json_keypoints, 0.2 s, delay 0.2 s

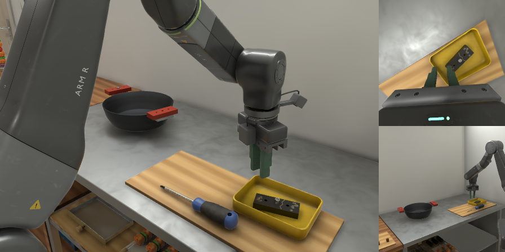R 437 359 945, 8 4 -100, 43 -90 0, 24. Base. Camera 295 -232 1312, -2 91 -41, 100 3 1
{"arm": {"points": [426.7, 354.8, 1064.5, 427.3, 378.9, 944.9, 446.4, 339.1, 945.1]}, "base": [0.0, 0.0, 0.000]}

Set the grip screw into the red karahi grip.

{"arm": {"points": [471.1, 312.8, 1052.2, 462.2, 333.0, 932.2, 480.4, 292.6, 932.2]}, "base": [-0.1, 0.1, 0.000]}
